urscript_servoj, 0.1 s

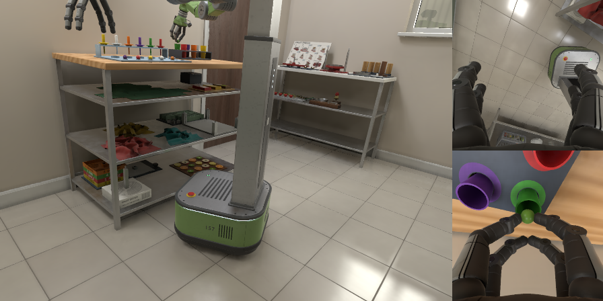R joints 41 35 29 48 151 116 26, 585 -587 984, 33 -7 -94, 24 97 1, 14, tips 18 -14 147, 18 16 147, -18 7 144, -18 -7 144. L joints 51 -22 91 47 113 157 152, 333 503 987, 0 0 -100, 0 -100 0, 126, tips 18 74 147, 18 -74 147, -18 -74 147, -18 74 147. Torso joints 734. Base. Camera -342 1299 962, 25 -91 -34, -95 -29 7
servoj([0.7218, 0.6161, 0.4991, 0.8403, 2.6277, 2.0263, 0.4520]) # right
rq_move(227) # right
set_thumb([0.018, -0.014, 0.147]) # right
set_index([0.018, 0.016, 0.147]) # right
set_middle([-0.018, 0.007, 0.144]) # right
set_ring([-0.018, -0.007, 0.144]) # right
servoj([0.8861, -0.3878, 1.5913, 0.8199, 1.9649, 2.7332, 2.6488]) # left
rq_move(0) # left
set_thumb([0.018, 0.074, 0.147]) # left
set_index([0.018, -0.074, 0.147]) # left
set_middle([-0.018, -0.074, 0.147]) # left
set_ring([-0.018, 0.074, 0.147]) # left
set_torso([0.734])
set_base([0.000, 0.000, 0.0000])

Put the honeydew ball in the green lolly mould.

servoj([0.7196, 0.6137, 0.4804, 0.8457, 2.6455, 1.9887, 0.4717]) # right
rq_move(255) # right
set_thumb([0.018, -0.008, 0.145]) # right
set_index([0.018, 0.006, 0.143]) # right
set_middle([-0.018, 0.005, 0.144]) # right
set_ring([-0.018, -0.006, 0.144]) # right
set_base([0.000, 0.000, -0.0001])
